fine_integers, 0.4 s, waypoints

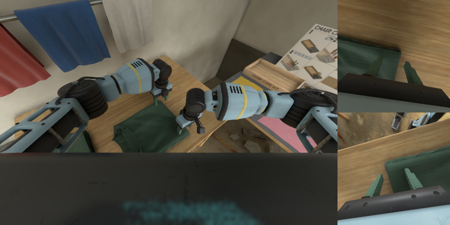R 397 -80 828, -5 7 -100, -57 82 9, 60. L 574 47 829, -5 7 -100, 57 -82 -8, 60. Base. Head 0 57. Camera 156 0 1353, 54 0 -84, 0 -100 0
39741,-7989,82785,9341,-29678,-1340,5973,57386,4682,82875,-29218,-9149,417,5965,0,0,0,7,10011

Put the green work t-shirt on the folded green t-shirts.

39639,-7878,80432,9378,-29762,-1311,5972,57151,4838,80422,-29228,-9158,318,5964,-3,2,1,7,10012
